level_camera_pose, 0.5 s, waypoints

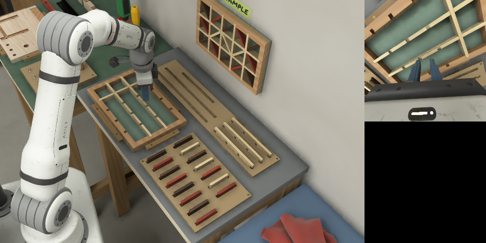R -119 992 997, 0 100 0, -17 0 99, 20. Camera 1049, 0 75 66, 100 0 0
R470748499500600500483500599020

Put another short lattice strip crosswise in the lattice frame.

R509748474500600500540500592020
